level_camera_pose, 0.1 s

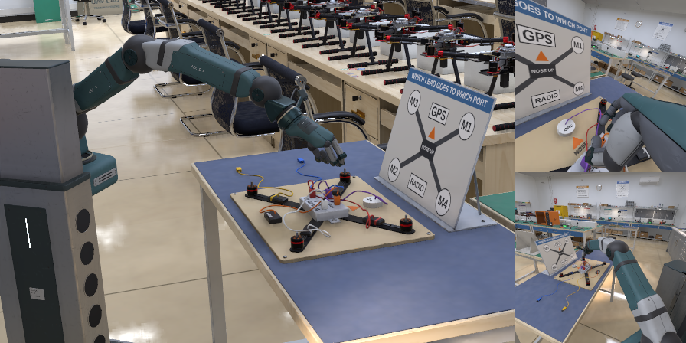R 145 588 1873, 36 92 18, 57 -6 -82, 12, tips 17 27 106, 18 66 108, 6 44 74. Base. Camera 705, -2 30 95, 100 6 0
R536647718536592518557494418012t500500500i500500500m500500500 B500500500

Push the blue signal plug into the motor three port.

R537647720554582521543495410012i500499500m500501500
